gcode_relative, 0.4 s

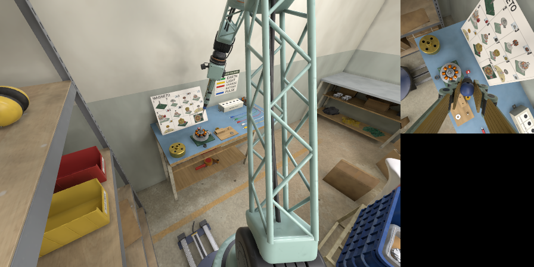R 817 -308 301, 19 13 -97, 83 -55 9, 31. Base. Camera 54 169 744, 67 -37 -64, -49 -87 0

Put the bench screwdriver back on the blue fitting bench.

G91 G1 X32.6 Y-80.0 Z-37.4 A9.3 B-7.6 C-19.9 S1.3
